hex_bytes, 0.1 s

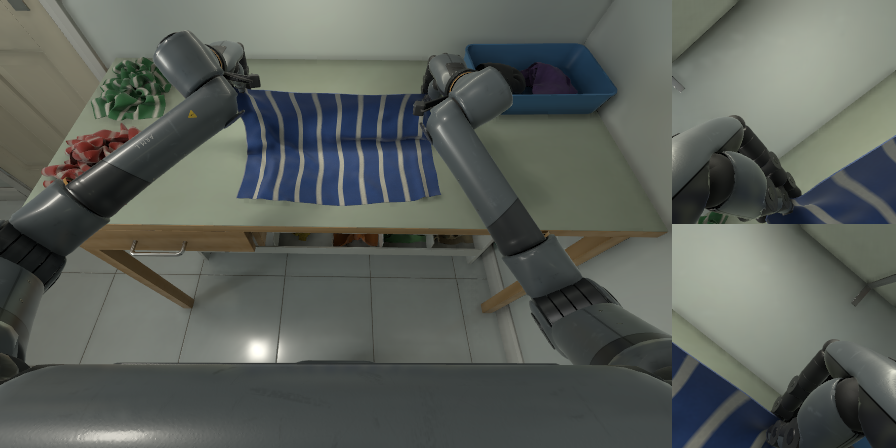R 204 443 590, -3 89 45, -4 -46 89, 0, tips 17 35 123, 23 46 124, 6 47 124, -13 48 121. L -200 425 589, 1 95 32, -1 32 -95, 0, tips 12 -45 124, 23 -47 124, 6 -56 127, -13 -48 121. Base. Head 0 60. Camera 1370, 0 87 50, 100 0 0

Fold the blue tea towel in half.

7FD8618348107FE800FFF8008008008008008008008008008008008007FC7AB81A800800800FFF800800800800800800800800800800800800800800800800800
